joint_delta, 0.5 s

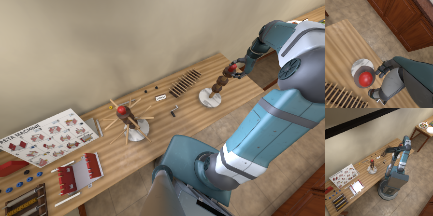R joints -2 27 86 67 119, 618 46 1237, 27 54 -80, -35 -72 -60, 44, tips 15 17 124, 24 76 125, 6 76 125. Torso joints 807. Base. Camera -6 200 1737, 38 19 -90, 45 -89 0

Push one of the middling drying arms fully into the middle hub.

R492465624411162475t500512500i500487500m500487500 B500500500
